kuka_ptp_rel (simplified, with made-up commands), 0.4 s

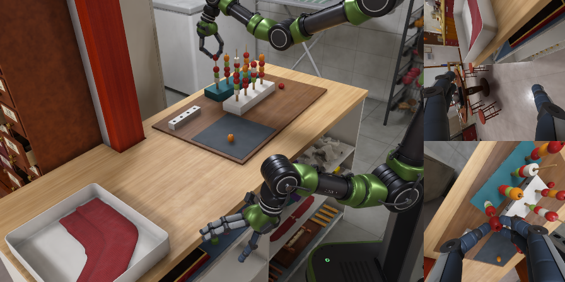R joints 40 55 57 23 -93 145, 608 -623 217, -20 9 -98, -98 -5 20, 13, tips 0 -14 144, 12 16 146, -12 16 146. L joints 15 5 113 0 -104 0, 592 353 102, 78 20 -60, -58 -15 -80, 126, tips 0 75 145, 12 -74 147, -12 -74 147. Torso joints 636. Base. Camera 581 1011 861, 3 -83 -56, -100 0 -6

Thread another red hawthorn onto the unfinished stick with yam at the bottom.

R: PTP_REL {A1 -0.02, A2 -0.43, A3 -0.19, A4 -0.01, A5 0.58, A6 -0.23}
R: GRIP(0.1)
